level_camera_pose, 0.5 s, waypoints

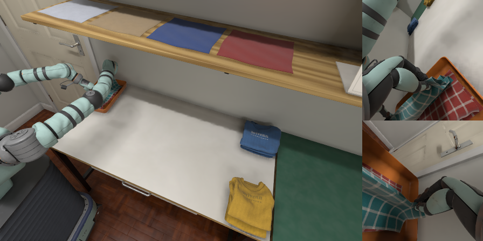R -439 753 1051, 11 95 29, -72 -13 68, 0, tips 12 33 105, 18 41 105, 4 39 105. L -487 751 872, 15 98 10, -98 14 15, 0, tips 12 -33 105, 18 -42 105, 3 -39 106. Base. Camera 1641, 4 74 67, 100 -5 0
R390688513511595529428487568000t500500500i500500500m500500500 L378688468515598510402514515000t500500500i500500500m500500500 B500500500

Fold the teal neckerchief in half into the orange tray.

R395682511511595529428487568000t507540474i495472483m501486491 L384682467518598509403516516000t507458472i497527483m502515491
